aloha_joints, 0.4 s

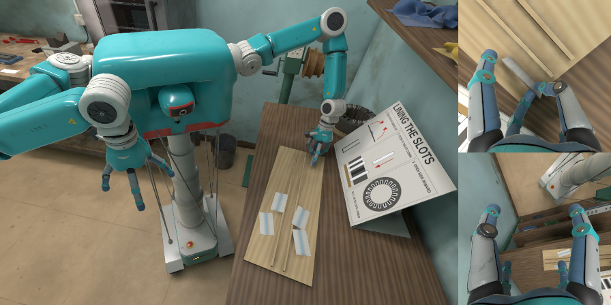R joints 84 43 -53 107 97 -107 -8, 401 -124 1185, 0 0 -100, 0 100 0, 126, tips 0 -73 123, 72 0 123, 0 72 123, -72 0 123. L joints -10 113 -43 113 -67 24 -135, 239 549 926, 16 -15 -98, -64 -77 1, 2, tips 0 8 121, 76 0 121, 0 -7 120, -76 0 121. Torso joints 557. Base. Camera 767 -35 1605, -66 24 -71, 31 95 3
[-0.178, 1.964, -0.747, 1.976, -1.165, 0.416, -2.356, 0.01, 0.000, 0.008, 0.121, 0.076, 0.000, 0.121, 0.000, -0.007, 0.120, -0.076, 0.000, 0.121, 1.462, 0.749, -0.933, 1.861, 1.698, -1.870, -0.145, 1.00, 0.000, -0.073, 0.123, 0.072, 0.000, 0.123, 0.000, 0.072, 0.123, -0.072, 0.000, 0.123, 0.557, 0.000, 0.000, 0.000]

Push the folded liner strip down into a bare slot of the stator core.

[-0.155, 2.060, -0.778, 2.012, -1.041, 0.405, -2.435, 0.00, 0.000, 0.001, 0.118, 0.076, 0.000, 0.121, 0.000, 0.003, 0.115, -0.076, 0.000, 0.123, 1.462, 0.749, -0.933, 1.862, 1.698, -1.869, -0.145, 1.00, 0.000, -0.073, 0.123, 0.072, 0.000, 0.123, 0.000, 0.072, 0.123, -0.072, 0.000, 0.123, 0.557, 0.000, 0.000, 0.000]
